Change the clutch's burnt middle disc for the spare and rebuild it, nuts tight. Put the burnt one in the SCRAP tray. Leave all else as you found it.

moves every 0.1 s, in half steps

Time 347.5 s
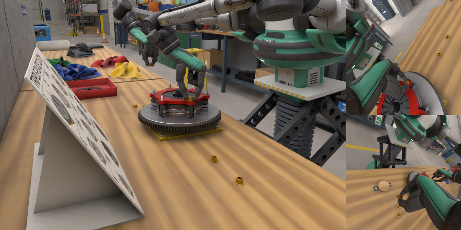C519 R479541542500600500589500455002t515535624i516557626m507545563r490543556l478542550e516505604 L515551458500600500401500513004t514467624i517440626m507455562r490457556l478458551e560487423

L499500498500416500500t500504500i499497500e520504471
L501498497500396500500t500503500i499497500
L501498497500392500500t500501500m500500501
L501498497502392499500t501500500m500501505r500500503l500501501e555504438
L501498497503392501500i499499500m500502507r500500504l500502505e565494436
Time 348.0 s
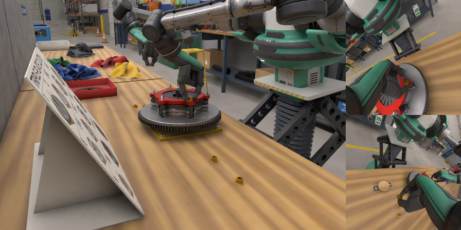C519 R479541542500600500589500454002t516535624i516557626m507545563r490543556l478542550e516505604 L515551457500600499427500431009t514470624i516437625m507456564r490457557l478459551e569489412

L501498497503392501500m500501509r500504505l500502504
L503498496503392501500r500502506l501501506e583484443
L503498496501394502500m499499504r500500503
L501498497501396502500r500499503l501500504
Re498502501 L501500497503398501500r500500502e575472470
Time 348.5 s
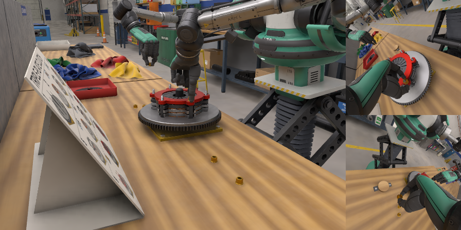C519 R479541542500600500589500454002t516535624i516557626m507545563r490543556l478542550e516504604 L515551456501600499516499401009t515470624i516436626m506456573r490459564l479461558e589485398

L501498497503400501500m500500501
L502498499501412502500r500501501
L501496502501426502500e527430515
L503496501500434500500
L503498501502438499500e502430533
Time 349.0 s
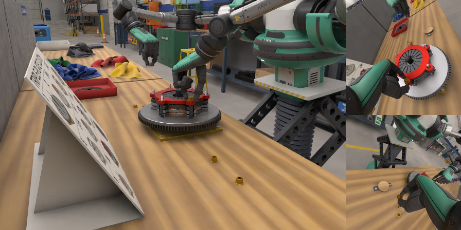C519 R479541542500600500589500454002t516535624i516557626m507545563r490543556l478542550e516504604 L515551456500600500581500441009t515470624i516436626m506457574r490460566l479461559e599469400

L504500503501442497500e498462522
L504502503501442497500e496498502
L501502502499430498500e487528489
L498500501497414499500e470546487
L497500499497404499500i499501500
